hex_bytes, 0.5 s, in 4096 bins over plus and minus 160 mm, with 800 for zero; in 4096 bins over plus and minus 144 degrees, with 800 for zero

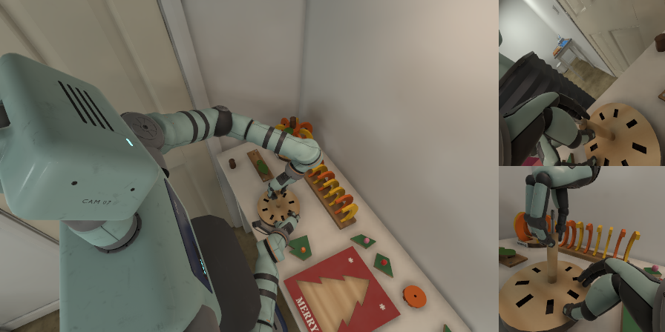R 35 902 422, -19 78 59, 90 -10 42, 42, tips 14 12 105, 18 66 105, 3 67 105. L 22 824 482, 0 100 0, 90 0 43, 14, tips 13 -26 104, 20 -53 105, 6 -53 105. Base. Camera 936, -8 80 59, 100 10 0

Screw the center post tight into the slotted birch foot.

8047FC8028008008007888008008008008008008008008008097F87FF8008024F4C5880180E8028047F08018007F1801800800800
